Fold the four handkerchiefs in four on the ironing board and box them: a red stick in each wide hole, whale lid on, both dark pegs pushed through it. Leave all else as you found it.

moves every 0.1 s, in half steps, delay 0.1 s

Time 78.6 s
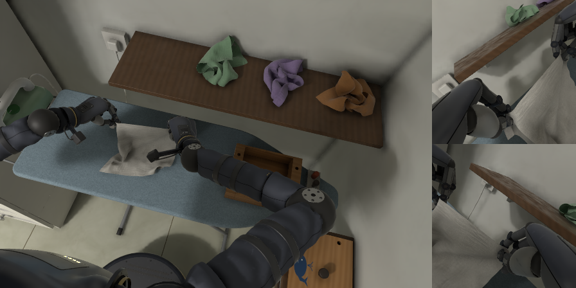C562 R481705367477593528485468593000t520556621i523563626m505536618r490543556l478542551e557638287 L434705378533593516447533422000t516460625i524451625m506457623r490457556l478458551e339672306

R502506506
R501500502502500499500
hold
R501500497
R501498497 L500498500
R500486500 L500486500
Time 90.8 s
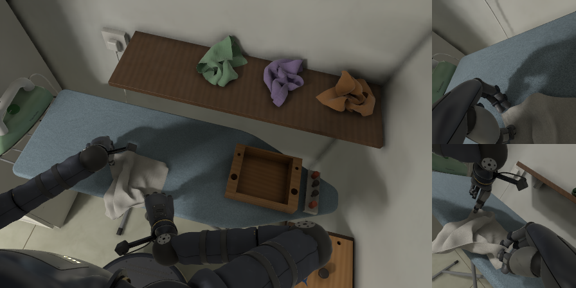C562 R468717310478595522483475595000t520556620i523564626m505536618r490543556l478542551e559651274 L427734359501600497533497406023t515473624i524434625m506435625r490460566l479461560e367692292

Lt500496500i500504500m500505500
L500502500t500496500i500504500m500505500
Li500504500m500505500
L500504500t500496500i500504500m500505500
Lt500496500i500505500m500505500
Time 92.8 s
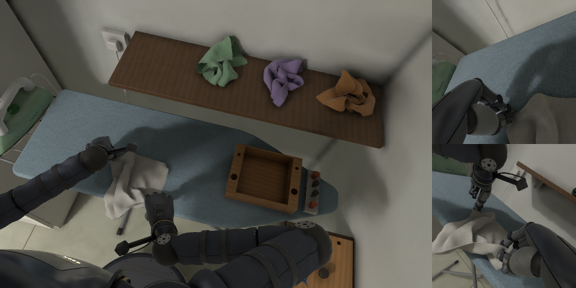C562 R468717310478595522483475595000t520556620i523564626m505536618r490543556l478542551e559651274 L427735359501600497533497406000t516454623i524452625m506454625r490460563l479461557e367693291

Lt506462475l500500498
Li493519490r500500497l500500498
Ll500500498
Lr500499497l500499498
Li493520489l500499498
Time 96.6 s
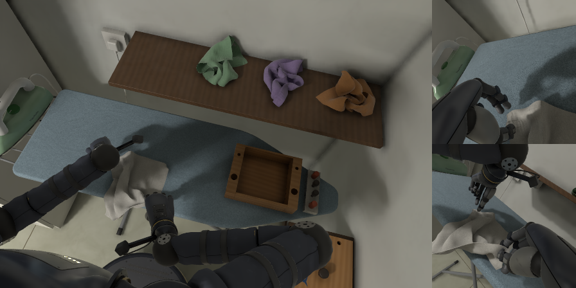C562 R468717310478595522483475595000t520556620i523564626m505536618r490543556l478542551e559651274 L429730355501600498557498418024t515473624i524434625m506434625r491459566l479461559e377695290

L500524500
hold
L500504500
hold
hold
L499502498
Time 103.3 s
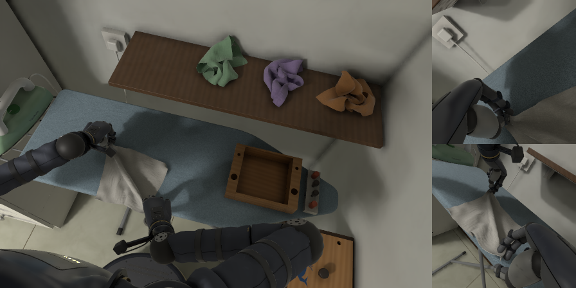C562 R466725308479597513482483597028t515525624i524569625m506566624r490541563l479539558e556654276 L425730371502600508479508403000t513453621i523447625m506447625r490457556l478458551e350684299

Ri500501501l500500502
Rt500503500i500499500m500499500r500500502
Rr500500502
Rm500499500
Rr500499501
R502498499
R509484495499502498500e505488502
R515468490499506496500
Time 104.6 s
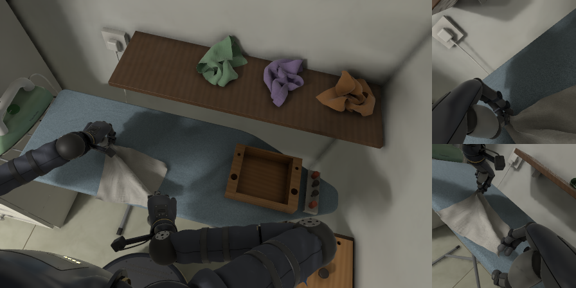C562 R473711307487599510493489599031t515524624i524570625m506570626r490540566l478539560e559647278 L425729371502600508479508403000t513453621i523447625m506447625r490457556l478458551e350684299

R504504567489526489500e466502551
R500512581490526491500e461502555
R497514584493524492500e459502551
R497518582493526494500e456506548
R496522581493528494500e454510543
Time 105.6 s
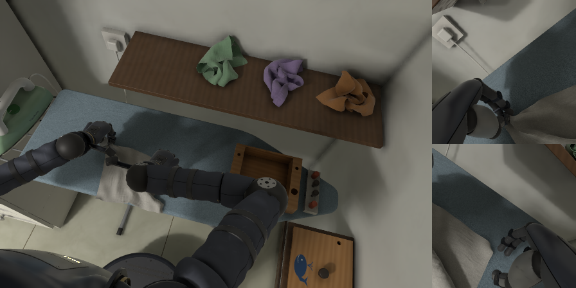C562 R472723345500600499541501591031t515524624i524570625m506570626r490540566l478539560e536654299 L425730371502600508479508403000t513453621i523447625m506447625r490457556l478458551e350683299

R495522521500510500500
R498512511
hold
hold
hold
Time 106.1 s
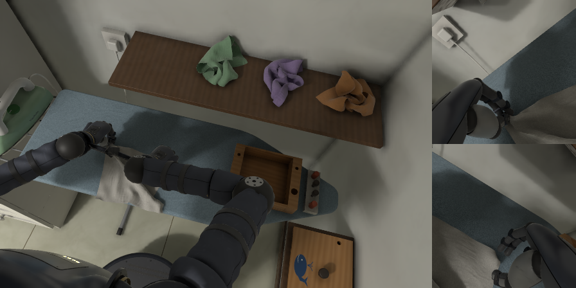C562 R472727349499600498546502589031t515524624i524570625m506570626r490540566l478539560e534656300 L425730371502600508479508403000t513453621i523447625m506447625r490457556l478458551e350683299

R499500498500494500500t500503500i500497500m500497500 L500498500499508498500
R497500499500486500500t501510498i499496499m500495498r500500499l501500499 L500498500499514498500
R499500498500480500500t500502500i500498500m500497500r501500500l501500500 L498498501499520496500m498520488
R499502498500476500500t501511497i499495499m500494498r500500499l501500499 L500498500498524494500
R499502498500474500500t502521493i499489497m499489496r500500497l500500497 L499498503498524494500
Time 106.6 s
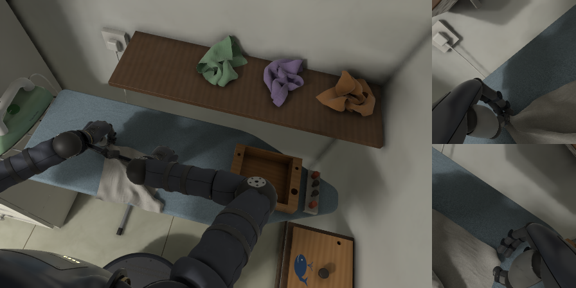C562 R472727348499600498536502593022t515529623i523567625m506566625r490540566l479539559e536654299 L425729371505600507468508406000t513453621i523448625m506447625r490457556l478458551e346680300

R499502496500474500500t500502500i500499500m500498500r499500500l500499500e516484498 L499498503498526494500
R499502496500474500500t499490503i501504501m500505502r500500501l500500501 L498498501498526494500
R497502499500476500500 L498498501498524494500
R499502498500482500500 L498498501498520494500
R499500498501486502500i500501501 L500498500499514496500
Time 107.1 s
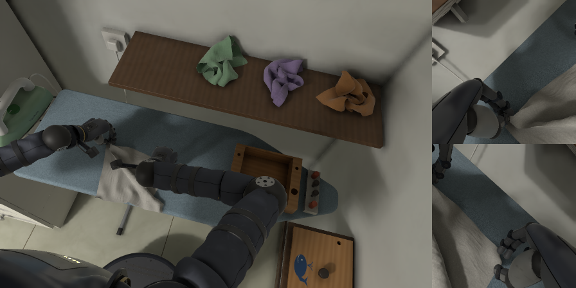C562 R471728348500600498513502599022t515529624i524566625m506566625r490540566l479539559e540651298 L425729371511599503447508415000t513453621i523448625m507446625r490457556l478458551e340674304

hold
R500500500500498500500 L500500500500502500500
hold
hold
R500510500
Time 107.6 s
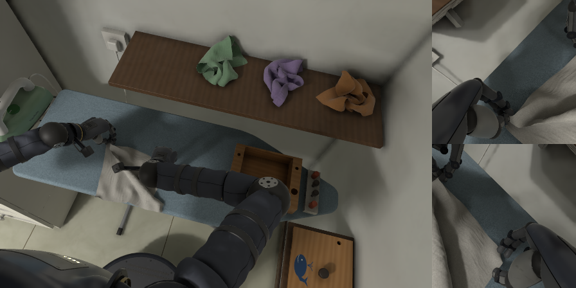C562 R471728348500600498508502600025t515527624i524567626m506566625r490540566l479539559e541650298 L425729371512599502444509418000t513453621i523448625m507446625r490457556l478458551e339673305

R500522500
R501528497
R501526497e494508500
R500514500
hold
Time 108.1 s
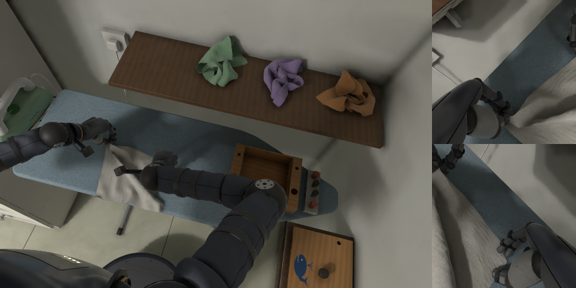C562 R471734348500600498509502600025t515527624i524567626m506566625r490540566l479539559e539653298 L425729371512599502444509418000t513453621i523448625m507446625r490457556l478458551e339673305

hold
hold
R500502500
R500504500
R499506498
R499508498i500501500
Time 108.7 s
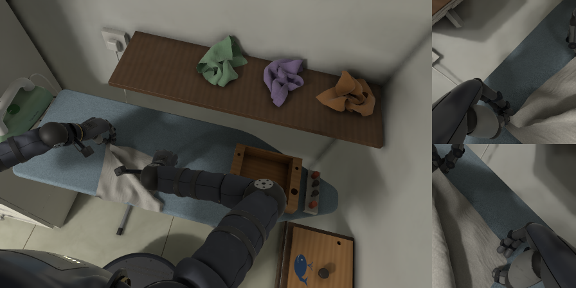C562 R471734348500600499509501600024t515527624i523566625m506566625r490540566l479539559e539653298 L425729371512599502444509418000t513453621i523448625m507446625r490457556l478458551e339673305

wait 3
Ri501502500m500501501
hold
hold
Rt500505500i500497500m500496500
Rm500495500
R501508497
Rt501506499i500496500m500495500
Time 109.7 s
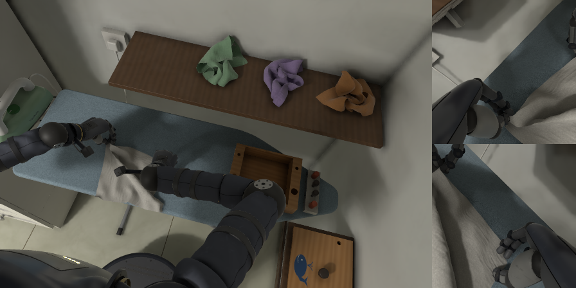C562 R471734348500600499508501600020t514528625i524564625m506562625r490540566l479539559e539653298 L425729371512599502444509418000t513453621i523448625m507446625r490457556l478458551e339673305

R502508499t501506499m500495500
Ri500496500m500495500
Rt500504500i500496500m500495500
Rt500503500i500496500m500495500
Rt500503500i500496500m500495500
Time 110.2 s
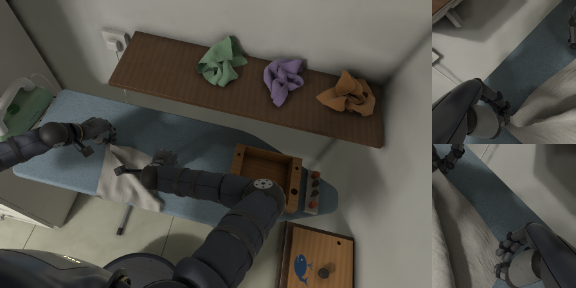C562 R471734348500600499508501600008t515535624i524559625m506557625r490540566l479539559e539653298 L425729371512599502444509418000t513453621i523448625m507446625r490457556l478458551e339673305

Rt500504500i500496500m500495500
R500510496t500504500i500496500m500495500
Rt500504500i500495500m500500499
Rt500506500i500495500
Rt500501500i500495500
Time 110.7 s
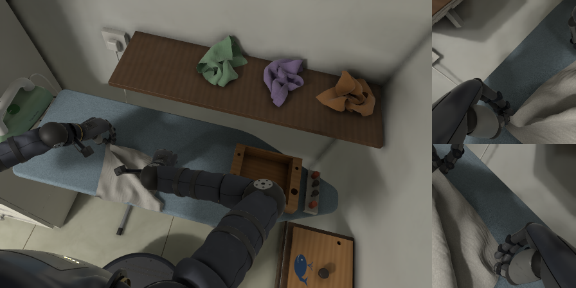C562 R471734348500600499508501600001t515538625i524553626m506555625r490540566l479539559e539653298 L425729371512599502444509418000t513453621i523448625m507446625r490457556l478458551e339673305

Ri500494499
R501510497t501510497i499496498m500497499
R501508497t503526489i496489495m499490495r500500498l500500498
Rt505540478i494485491m498483490r500500497
Rt506541474i494482489m498480488l501500497
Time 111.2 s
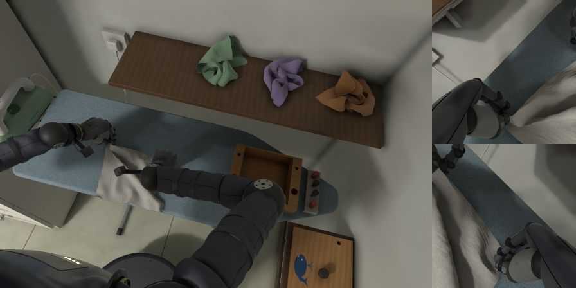C562 R471734348500600499509501600000t514548622i524548625m506551623r490540564l478539558e539653298 L425729371512599502444509418000t513453621i523448625m507446625r490457556l478458551e339673305

R501508497t507534478i494482490m498484491r500500497 L500500500
Ri494484491r500500497l501501498
Rl501501498
R500508496t506532479i494483491m498484490r500500497l500500498
Rl500500498
R503510497r500501497l500500498
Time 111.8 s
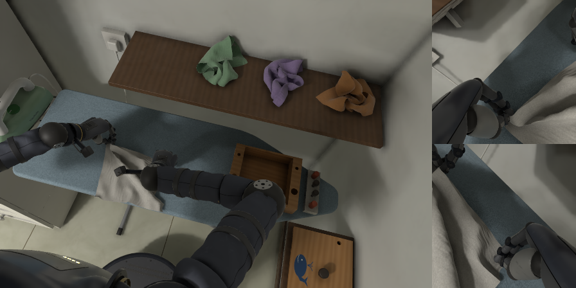C562 R471735348500600499509501600000t515550621i523547624m506551623r490540559l479540554e539653297 L425729371512599502444509418000t513453621i523448625m507446625r490457556l478458551e339673305

Rl500501498
Ri494483491l500501498
Rr500501499
Rl500501499
Rr499501499l500501499
Rr499501499
Rr499501499
Rr500501499
R500502500500500500500t505528482i495486492m499486492r500501500l500500501
R501506497499500498500t502509495i498498498m500498498r500499504
R500508496t501484502i501514501m500512501r500498509l501499504
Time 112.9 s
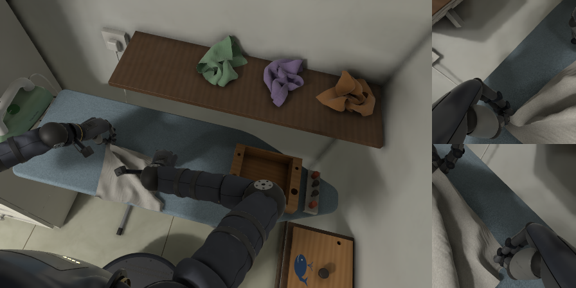C562 R471735348500600499508501600000t514550621i523547624m505551623r490542557l478542551e539654297 L425729371512599502444509418000t513453621i523448625m507446625r490457556l478458551e339673305

R502506495499500498500t501475504i501519502m501517502r500499506l501498505
Rt501477504i501521502r500499503
Ri500521502m501510502r500500502
Rt500488501i500517500m501506501l500500502
Rt500489501i500513500r500500502
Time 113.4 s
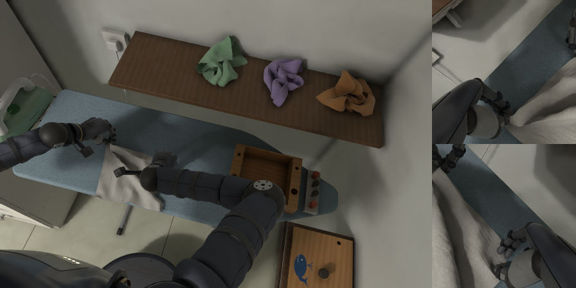C562 R471734348500600500508500600021t515532623i523569624m506567624r490541564l478540557e539654297 L425729371512599502444509418000t513453621i523448625m507446625r490457556l478458551e339673305

Rt500489501i500509501m500505501r500500502l500500502
R501508497t500489501i500504501
Rt500505500i500501501m500499500l501499501
Rt502520494i500492499m499491497r500500497l501500499
Rt504534487i499484497m499483494l501500497
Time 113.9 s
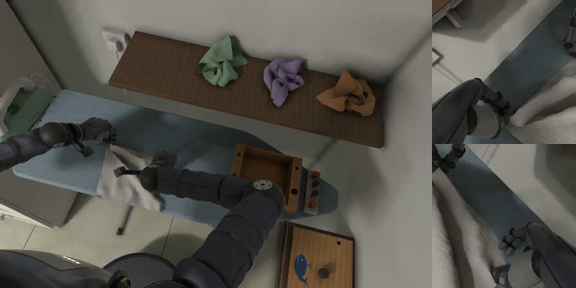C562 R471734348500600500508500600022t515533623i523574625m506566624r490541566l479539559e539654297 L425729371512599502444509418000t513453621i523448625m507446625r490457556l478458551e339673305

Rt504535483i499481495m499483493
Rt498481506i501498502m501508504r500500502l500500502
Ri501505503r500500502l500499503
Ri501506503m501514505r500500502
Ri501507502r500500501
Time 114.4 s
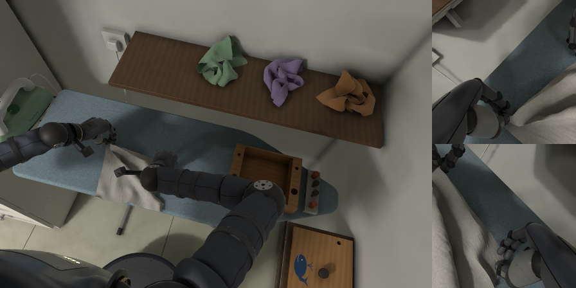C562 R471734348500600500508500600017t515533623i523564625m506565625r490540565l479539559e539654297 L425729371512599502444509418000t513453621i523448625m507446625r490457556l478458551e339673305

R499508498502500499500t500492501i501507502m500504501
R499508498504500499500t500491501i502508502
R501510497504500499500t500491501
R500510496504500500500t500490502i502508502m499500500
R500510496504500500500t500490502i501507501m500499500
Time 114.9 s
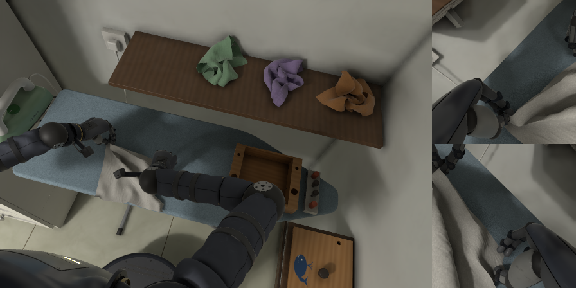C562 R471734348501600504508496600024t515530623i524568626m506569626r490540566l479539559e539655296 L425729371512599502444509418000t513453621i523448625m507446625r490457556l478458551e339673305

R500510496504500500500t501489502
R502510495504500499500t501489502i500502500
R502510493t501489502i499496499
Rt501488502i499495499
R500510494
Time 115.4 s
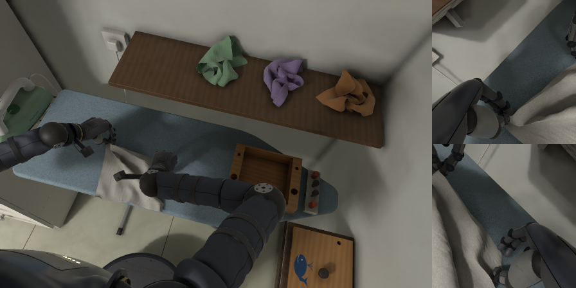C562 R471734348501600507508493599026t515528624i524570626m506568626r490540566l479539559e539655296 L425729371512599502444509418000t513453621i523448625m507446625r490457556l478458551e339673305

Rt501487502
hold
R500510494t501487502
Rt501487502
Rt501487502
hold
R500500500500500500500t501487502
R499498496498502501500t501487501
R499498492498504501500t500492500
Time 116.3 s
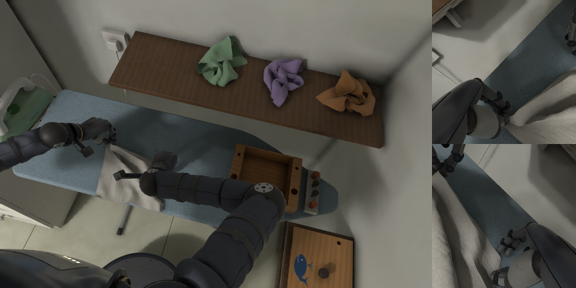C562 R471733348501600506509494599036t516517626i524568626m506568626r490540566l479539559e539655296 L425729371512599502444509418000t513453621i523448625m507446625r490457556l478458551e339673305

R493490488498510501500t499498500
R491482486498516501500t499504500
R486484486496522501500t499509499
R486492486496522500500t500510499
R490508491497514499500t500507499
